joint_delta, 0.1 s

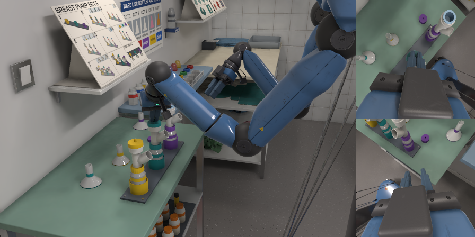R joints 26 6 126 44 -109 -47, 490 -251 1005, 48 50 -72, 71 -70 -1, 28. L joints -4 28 101 29 -106 -41, 617 77 1020, 29 -48 -83, -86 -52 0, 6. Torso joints 671. Base. Camera 190 1126 1485, 28 -88 -39, -95 -30 -2

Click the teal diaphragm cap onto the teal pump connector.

R500500499500500500500 L498501497495498500523 B500500500
